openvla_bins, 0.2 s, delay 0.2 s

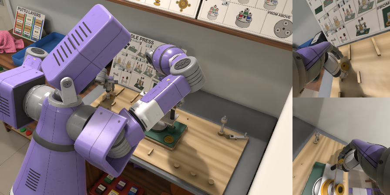R 125 17 1314, 0 76 65, 70 46 -54, 17, tips 16 31 124, 23 58 124, 6 66 126, -10 43 56. L -197 -26 1640, 0 76 65, -13 65 -75, 54, tips 15 -12 125, 23 -81 126, 7 -81 126, -10 -41 66. Base. Camera 1100, 1 -76 -65

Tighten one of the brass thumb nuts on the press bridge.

128 128 128 128 106 110 54 128 126 128 128 129 128 128 130 128 128 128 128 128 128 128 128 128 128 143 128 128 128 128 128 128 128 128 128 128 128 128 128 128 128
